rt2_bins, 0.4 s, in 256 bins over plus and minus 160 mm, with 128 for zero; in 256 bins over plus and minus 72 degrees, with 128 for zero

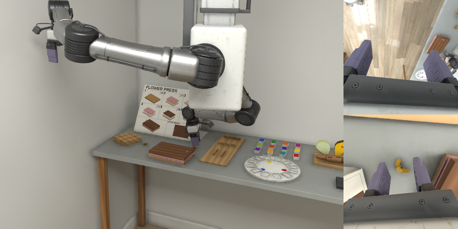R 91 -501 47, -20 -2 -98, 6 100 -3, 43. L 595 -18 560, 4 -6 -100, -27 -96 5, 94. Base. Camera -1 1304 774, 12 -95 -30, -99 -13 1

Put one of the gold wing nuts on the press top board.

0 129 132 128 130 117 81 138 128 128 128 128 128 128 0 128 128 128
